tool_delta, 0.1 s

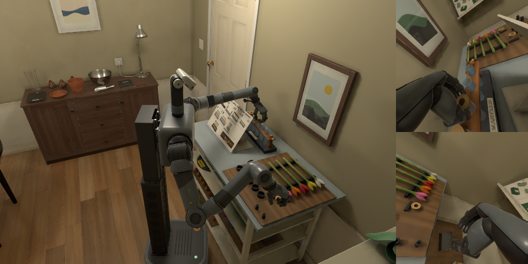R 376 974 841, -2 100 0, 100 2 -2, 25, tips 17 26 123, 25 67 125, 6 68 125, -13 40 67. L 462 1025 1671, -2 100 -5, -75 2 66, 31, tips 16 -23 123, 26 -71 125, 6 -71 125, -14 -43 56. Base. Camera 1186, 0 56 83, 100 0 0

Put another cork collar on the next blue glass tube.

R500500500t500500500i500500500m500501500r500500499 L500500500500500500502t501501500i500499500m500498500r500500500
